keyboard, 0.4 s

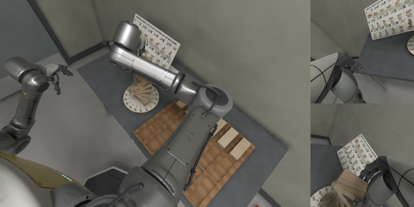R -86 532 564, 0 100 0, 18 0 98, 45, tips 13 19 134, 26 80 136, 7 81 136, -11 47 60. L -459 638 505, 0 100 -1, -11 -1 -99, 104, tips 9 10 133, 25 -112 135, 6 -113 135, -11 -113 131. Base. Camera 1587, 0 86 52, 100 -1 0

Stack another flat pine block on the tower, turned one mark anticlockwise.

R> a1 f20 w1 e1 x15 thumb 1 4 -1 index 0 -1 0 middle 0 -2 0
